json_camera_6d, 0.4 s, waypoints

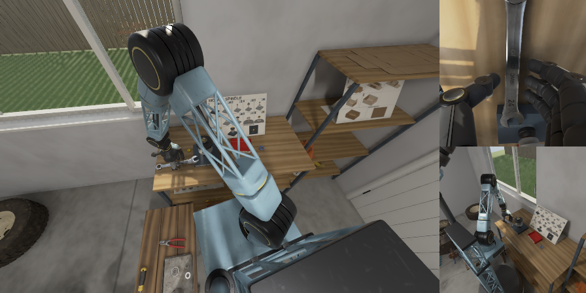R -271 101 945, 10 53 84, -15 -83 54, 42, tips 0 -34 176, 30 31 178, 0 31 178, -30 32 178. Camera 855, 0 -60 -80
{"arm": {"position": [-0.271, 0.101, 0.945], "rotation": [-0.984, 0.177, 0.005, -0.146, -0.827, 0.543], "gripper": 0.042, "thumb": [0.000, -0.034, 0.176], "index": [0.030, 0.031, 0.178], "middle": [0.000, 0.031, 0.178], "ring": [-0.030, 0.032, 0.178]}}

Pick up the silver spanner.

{"arm": {"position": [-0.272, 0.104, 0.949], "rotation": [-0.984, 0.177, 0.005, -0.146, -0.827, 0.542], "gripper": 0.042, "thumb": [0.000, -0.034, 0.175], "index": [0.030, 0.031, 0.178], "middle": [0.000, 0.032, 0.178], "ring": [-0.030, 0.032, 0.178]}}
